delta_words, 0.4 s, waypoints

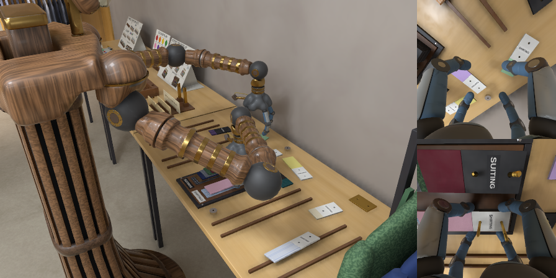R 98 898 1250, 0 100 -1, 95 0 -30, 80, tips 0 -50 178, 50 -1 178, 0 49 178, -50 0 178. L 198 814 1540, 0 100 0, -47 0 89, 100, tips 0 60 178, 60 0 179, 0 -60 179, -60 0 179. Base. Camera 928, -2 49 87, 100 4 0

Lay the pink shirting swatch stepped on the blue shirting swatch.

R right 0 open 1t500499500i501500500m500501500r499500500 L right 0 close 5t500498500i498500500m500502500r502500500 B500500500
